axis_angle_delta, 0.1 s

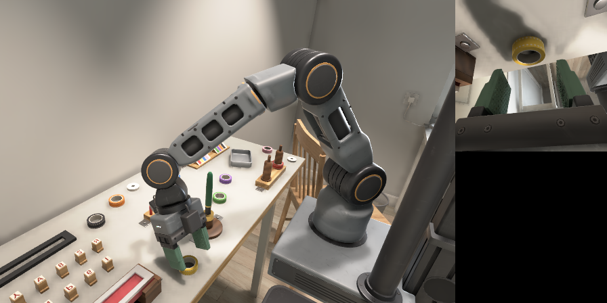R 302 361 48, -42 5 -91, -12 -99 0, 62. Base. Camera 46 704 494, 43 -79 -44, -86 -51 7

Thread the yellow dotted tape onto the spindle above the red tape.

position: -0.1 -0.1 -2.3
